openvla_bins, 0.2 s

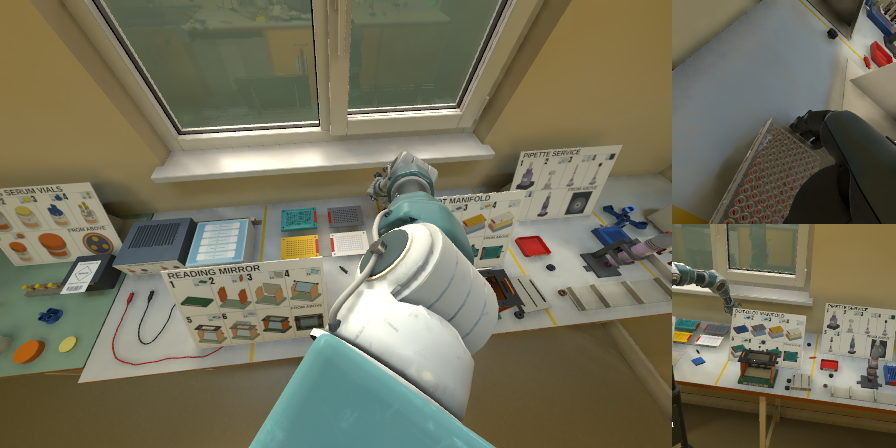R 261 -33 995, 0 57 82, 100 -7 5, 96, tips 17 -21 118, 21 114 119, 4 113 122, -12 113 119, -29 106 102. Base. Head -58 55. Camera 811, 0 -57 -82

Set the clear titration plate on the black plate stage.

128 125 123 128 128 128 255 127 127 128 128 128 128 128 128 128 127 129 128 128 128 128 128 128 128 128 128
